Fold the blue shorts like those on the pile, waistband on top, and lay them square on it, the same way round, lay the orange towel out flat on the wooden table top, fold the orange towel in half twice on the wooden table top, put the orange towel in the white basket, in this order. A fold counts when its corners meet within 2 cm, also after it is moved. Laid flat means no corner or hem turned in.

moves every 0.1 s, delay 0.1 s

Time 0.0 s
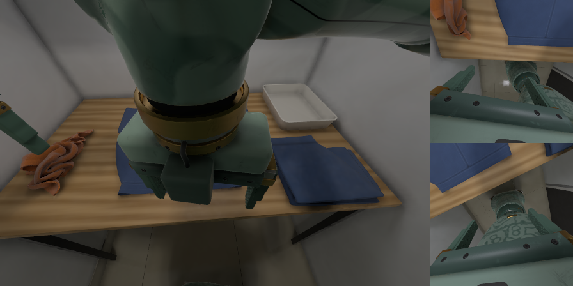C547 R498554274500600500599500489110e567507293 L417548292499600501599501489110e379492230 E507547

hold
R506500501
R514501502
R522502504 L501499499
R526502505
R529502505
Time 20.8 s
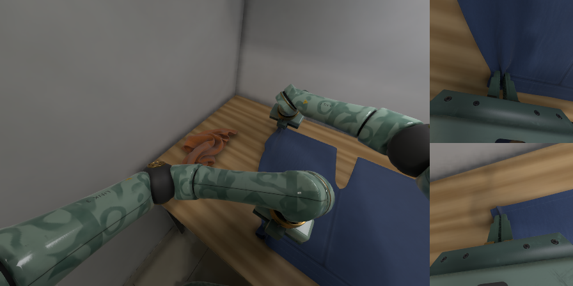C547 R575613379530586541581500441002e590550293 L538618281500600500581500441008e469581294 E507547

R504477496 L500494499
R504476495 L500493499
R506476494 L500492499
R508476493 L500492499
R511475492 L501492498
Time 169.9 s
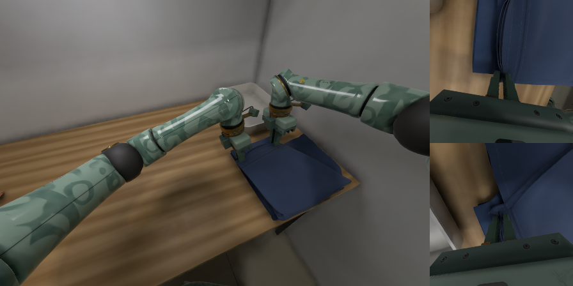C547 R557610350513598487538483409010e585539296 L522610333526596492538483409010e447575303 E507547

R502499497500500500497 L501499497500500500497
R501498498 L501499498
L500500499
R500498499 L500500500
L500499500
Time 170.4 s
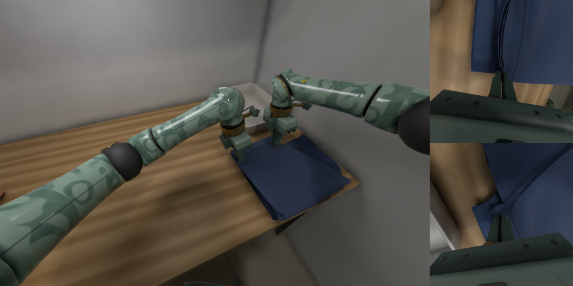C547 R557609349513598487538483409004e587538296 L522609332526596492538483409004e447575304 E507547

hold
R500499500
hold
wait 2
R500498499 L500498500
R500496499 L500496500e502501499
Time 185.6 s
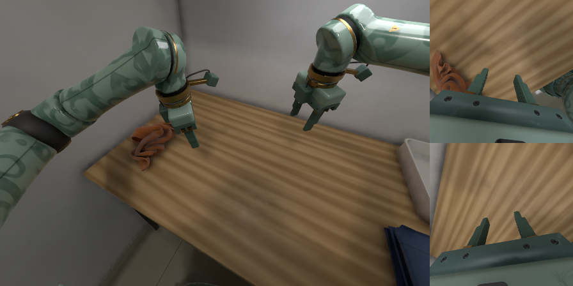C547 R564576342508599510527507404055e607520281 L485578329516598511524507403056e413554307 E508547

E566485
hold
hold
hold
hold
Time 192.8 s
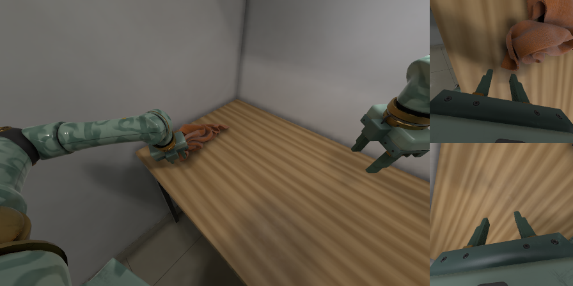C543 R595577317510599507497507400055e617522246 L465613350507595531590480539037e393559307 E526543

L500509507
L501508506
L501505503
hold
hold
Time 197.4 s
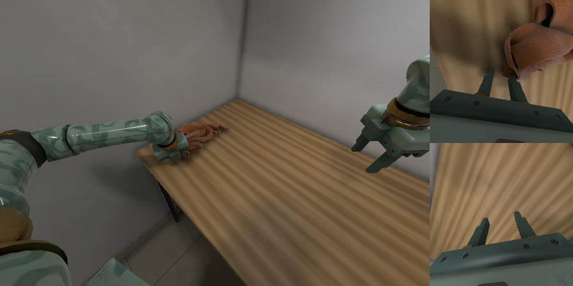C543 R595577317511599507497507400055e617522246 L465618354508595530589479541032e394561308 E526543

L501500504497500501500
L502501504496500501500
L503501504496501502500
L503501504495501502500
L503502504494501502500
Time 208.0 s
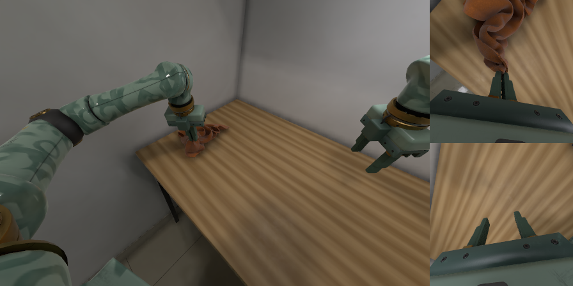C543 R595577317511599507497507400055e617522246 L482590354511599512598491484004e410556321 E526543

L511485495500515500500
L511484495500516500500
L511485495500516500500
L512485494500516500500
L512486494500516500500
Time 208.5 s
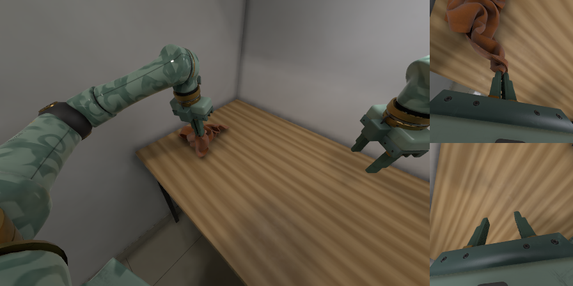C543 R595577317511599507497507400055e617522246 L488582351514599508589491456004e415553324 E526543

L513486494500516500500
L513486494501516500500
L512486493501516501500
L512486493501516501500
L513485494502516501500e516495505
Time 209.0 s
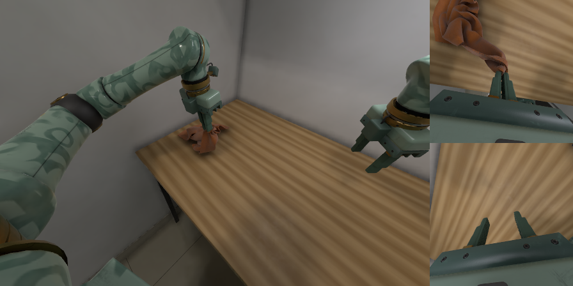C543 R595577317511599507497507400055e617522246 L494576348515599505574492433004e422549327 E526543

L513486494503516502500e517495505
L513487493503516502500
L513486493503516502500
L513486493503515502500
L513487493504515502500e514484503
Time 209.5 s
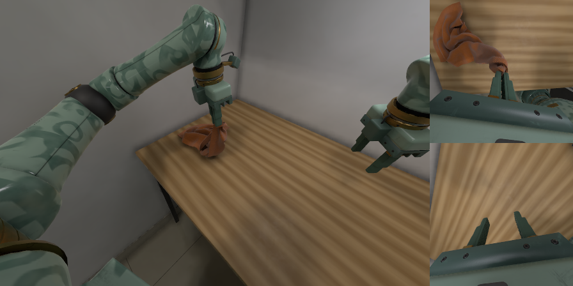C543 R595577317511599507497507400055e617522246 L502567345513599505548498412004e431545329 E526543

L514488493504516502500e512482502
L514487494503515502500e513482501
L514487493503515502500e514486501
L513488493503515502500e515488501
L513489493503514502500e513487500
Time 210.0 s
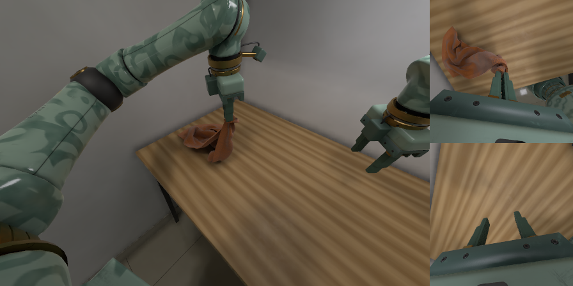C543 R595577317511599507497507400055e617522246 L510561342511599507520505402004e438537331 E526543

L514489493503514502500e514487499
L514489493503514501500
L514490493503513501500
L513491493503513502500e513486498
L513491493503513502500e512487498
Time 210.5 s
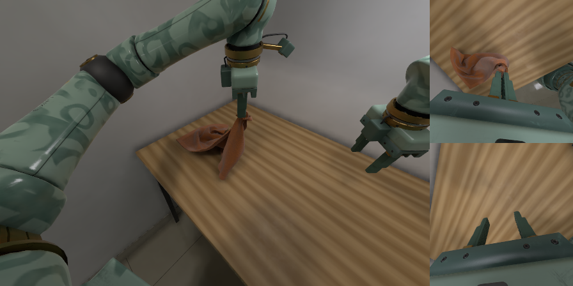C543 R595577317511599507497507400055e617522246 L518555338509599510494511401004e446531330 E526543

L512490493503512501500
L512491494502511501500
L512492495502511501500e512490497
L512493494502511501500
L511492494503510501500
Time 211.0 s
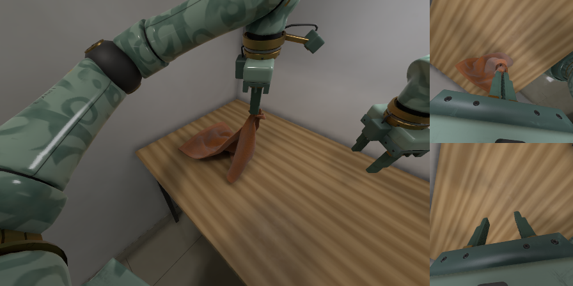C543 R595577317511599507497507400055e617522246 L525551335509599512472514405004e453525329 E526543

L511493494502510501500
L510494495502509501500
L509494495502509501500
L508494495502508501500e509490496
L508495495502507501500e505489496
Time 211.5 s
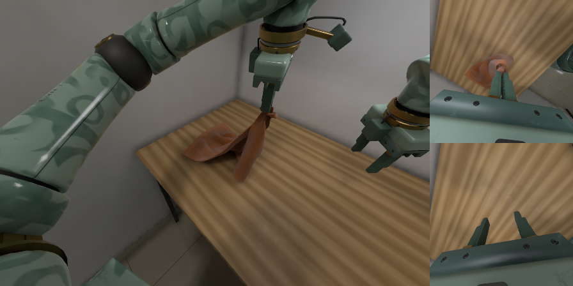C543 R595577317511599507497507400055e617522246 L530548333509599514456517412004e459523328 E526543

Le504495498
L501499499
hold
hold
hold
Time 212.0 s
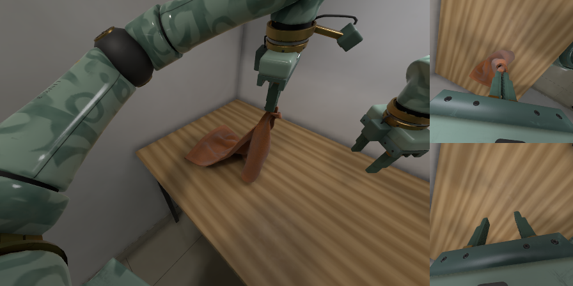C543 R595577317511599507497507400055e617522246 L532547332509598515451517415004e461520327 E526543

L500499499
hold
hold
hold
hold
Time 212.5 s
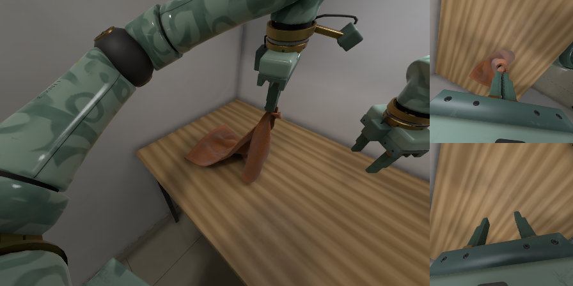C543 R595577317510599507497507400055e617522246 L533547332509598515451518415004e461520327 E526543

hold
hold
hold
hold
hold
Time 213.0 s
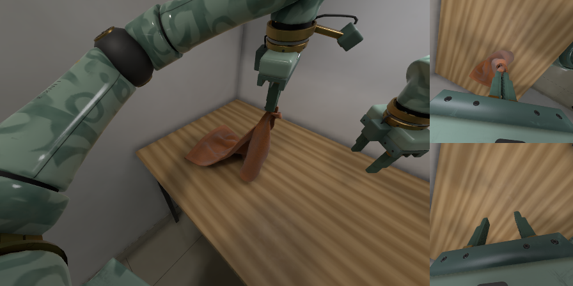C543 R595577317510599507497507400055e617522246 L533547332509598515451518415004e461520327 E526543

hold
hold
hold
hold
hold
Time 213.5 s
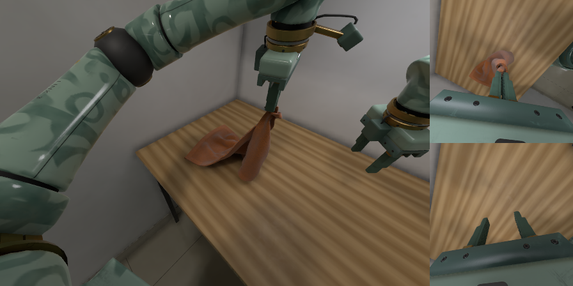C543 R595577317510599507497507400055e617522246 L533547332509598515451518415004e461520327 E526543

hold
hold
hold
hold
hold
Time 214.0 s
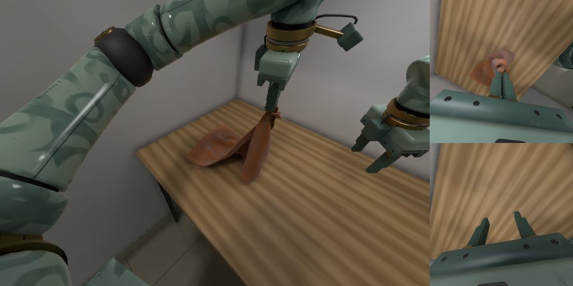C543 R595577317510599507497507400055e617522246 L533547332509598515451518415004e461520327 E526543

hold
hold
hold
L500497499e498492498
R500500500 L499493499e497485496
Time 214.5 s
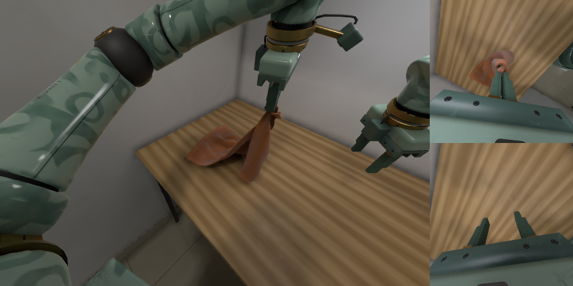C543 R595577317510599507497507400055e617522246 L533547332509598515451517415004e461520327 E526543

Re498497500 L499490499e496482495
Re498496499 L499489499e496480494
R500501499e498495499 L500487499e497479493
Re497493499 L500484499e497478493
Re496493499 L500482499e498477492
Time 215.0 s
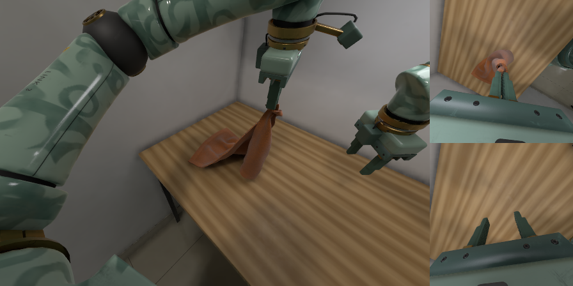C543 R596583319511599507497507400055e617525248 L534546334509598515451517415004e460516326 E526543

Re495491499 L499480499e498476492
Re495491499 L499481498e498477492
Re495491499 L500479499e499476492
Re495491500 L500479500e499476492
R500499500e495491500 L500478500e499476492
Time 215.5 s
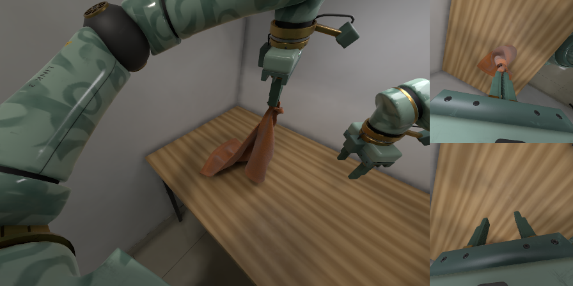C543 R598593323511599507497507400055e617531252 L536547338509598515451517415004e461513326 E526543

Re495492500 L499478499e500478493
Re495492499 L500478500e500478493
Re494491500 L500481500e500479494
R500499500e494490500 L500482499e500480495
Re494492500 L500484499e500482495
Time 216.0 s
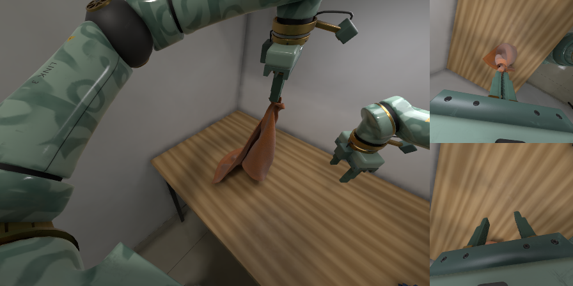C543 R600605328510599507497507400055e616538256 L538547343509598515451517415004e463513326 E526543

Re496494500 L500486500e500485496
Re497495499 L500488501e500488497
Re498496499 L500490500e500491497
R500497500e498496499 L500492500e500493498
Le500496499
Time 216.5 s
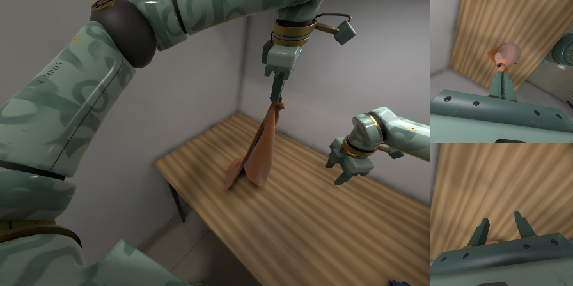C543 R601612330510599507497507400055e614541258 L539547345509598515451517415004e465511326 E526543

hold
hold
hold
L499498499
hold
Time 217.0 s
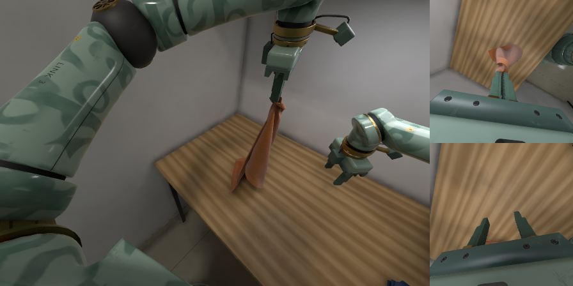C543 R601613330510599507497507400055e614542258 L539548346509598515451517415004e465512326 E526543

hold
hold
hold
hold
hold
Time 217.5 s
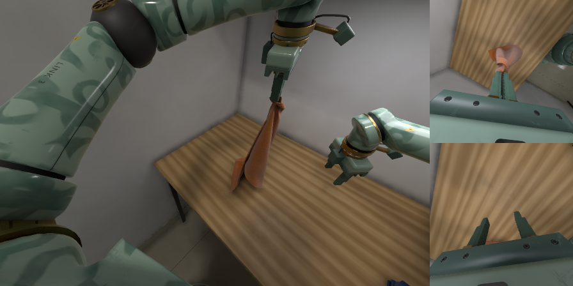C543 R601613330510599507497507400055e614542258 L539548346509598515451517415004e465512326 E526543

hold
hold
hold
hold
hold
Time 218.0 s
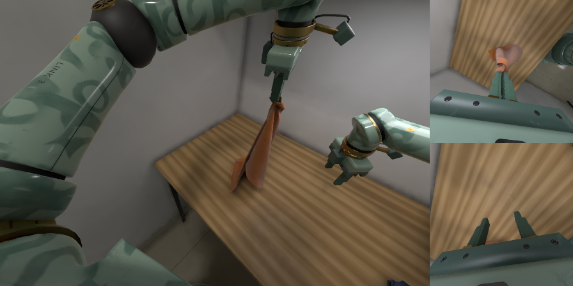C543 R601613330510599507497507400055e614542258 L539548346509598515451517415004e465512326 E526543

hold
hold
hold
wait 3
R500497499 L500497499
R500492499e498490499 L500491499e500492498
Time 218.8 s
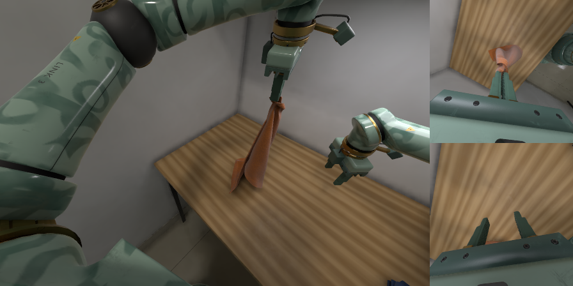C543 R601613330510599507497507400055e614542258 L539548346509598515451517415004e465512326 E526543

R500485499e496481499 L499484498e500484496
R499478499e495476499 L499479498e500480495
R499475499e495475499 L499475498e501478494
R499474500e495475499 L500474499e502477494
R500476500e496476499 L500476500e501479495
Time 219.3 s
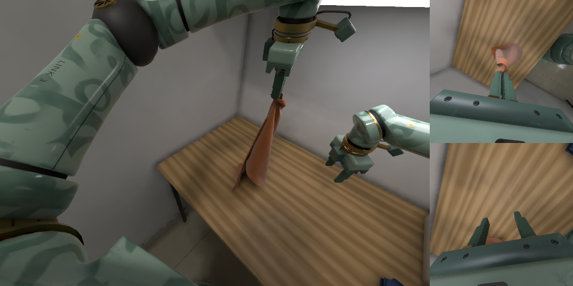C543 R602611332511599507497508400055e613539260 L540546347509598515451517415004e466511326 E526543

R500479499e496479499 L500479500e501482496
R499482499e496481499 L499482499e500483497
R499482500e496481499 L500481499e500482497
R500480500e496480499 L500479500e501481497
R500478500e496478499 L500479500e501480497
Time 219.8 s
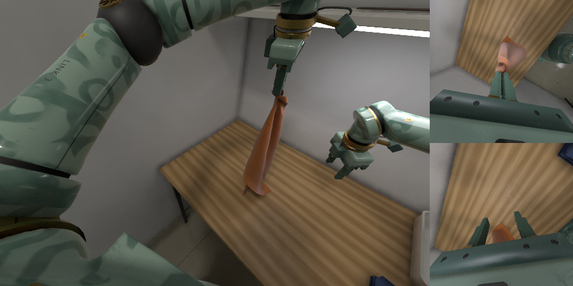C543 R603611335511599507497507400055e612538262 L541545350509598515451517415004e468511326 E526543

R500480499e496478499 L500480499e501481497
R500480499e497478499 L500479499e501480497
R499479500e497479499 L500479500e501481497
R499480500e497480500 L500480500e501482498
R500481500e497479500 L499480500e501482498
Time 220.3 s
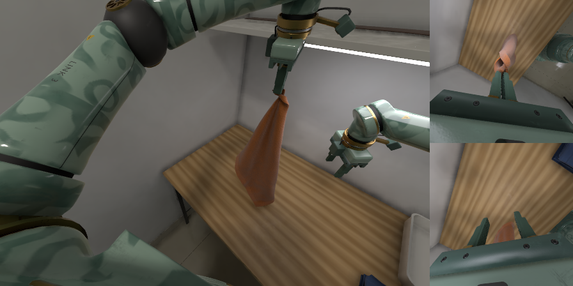C543 R604611337511599507497507400055e611538264 L542546352509598515451517415004e470511326 E526543

R500483499e497481500 L499482500e500484498
R500486499e498485500 L500486499e501486499
R500490500e497487500 L500490499e500489501
hold
hold
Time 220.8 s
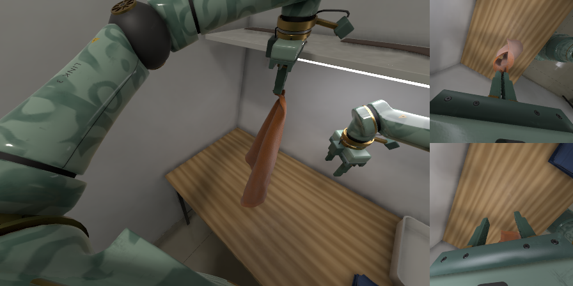C543 R605612338510599507497507400055e610538265 L543547353509598515451517415004e471513327 E526543

L500500500
hold
hold
hold
hold
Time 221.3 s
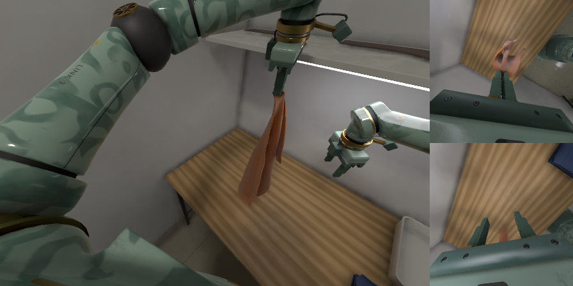C543 R605613338511599507497507400055e609539265 L543548354509598515451517415004e471513327 E526543

hold
hold
hold
hold
hold
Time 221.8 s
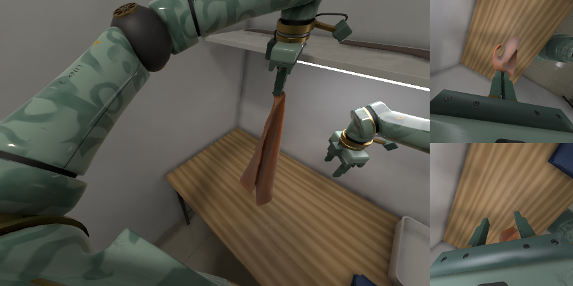C543 R605613338511599507497507400055e610539265 L543548354509598515451517415004e471513327 E526543

hold
hold
hold
hold
hold
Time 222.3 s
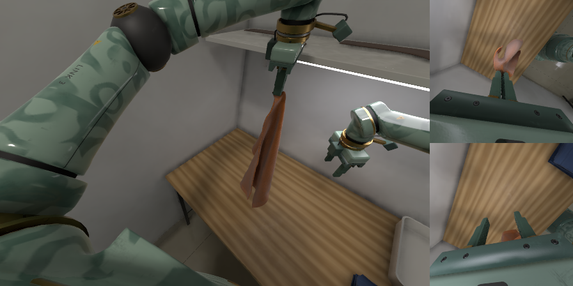C543 R605613338511599507497507400055e610539265 L543548354509598515451517415004e471513327 E526543

hold
hold
hold
hold
hold
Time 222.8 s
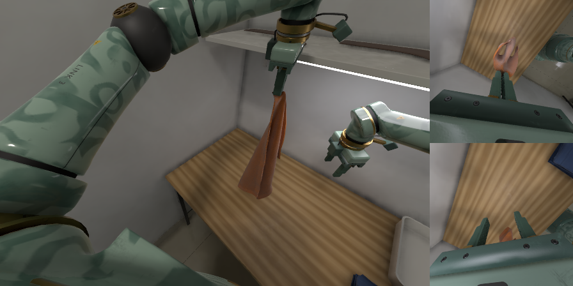C543 R605613338511599507497507400055e610538265 L543548354509598515451517415004e471513327 E526543

hold
hold
hold
hold
hold
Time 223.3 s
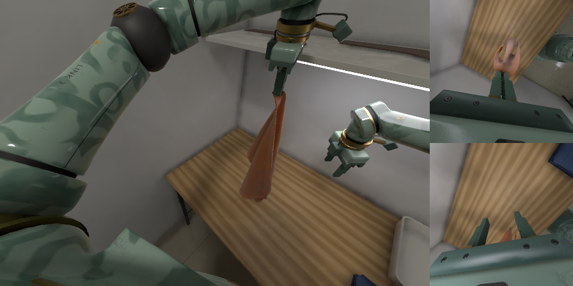C543 R605613338511599507497507400055e610538265 L543548354509598515451517415004e471513327 E526543

hold
hold
hold
hold
hold
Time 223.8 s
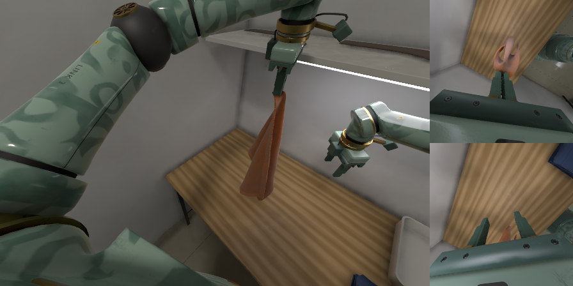C543 R605613338511599507497507400055e610538265 L543548354509598515451517415004e471513327 E526543

hold
hold
hold
hold
hold
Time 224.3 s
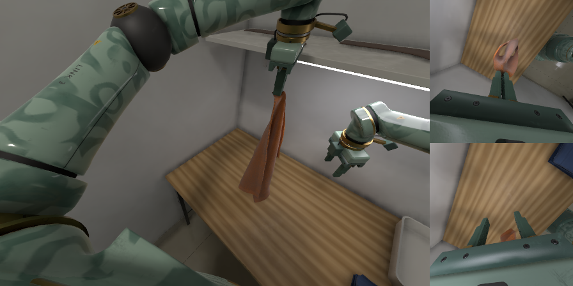C543 R605613338511599507497507400055e610538265 L543548354509598515451517415004e471513327 E526543

hold
hold
hold
hold
hold
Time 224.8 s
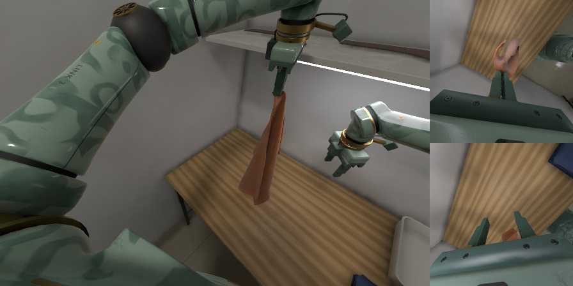C543 R605613338511599507497507400055e610538265 L543548354509598515451517415004e471513327 E526543

hold
hold
hold
hold
hold
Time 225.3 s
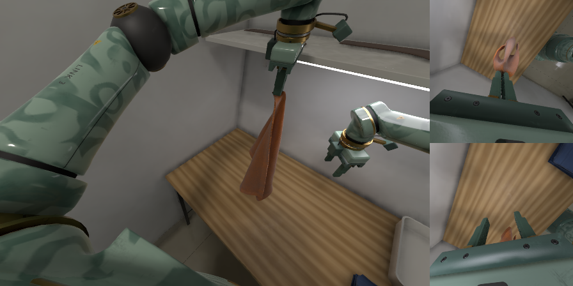C543 R605613338511599507497507400055e610538265 L543548354509598515451517415004e471513327 E526543

hold
hold
hold
hold
hold
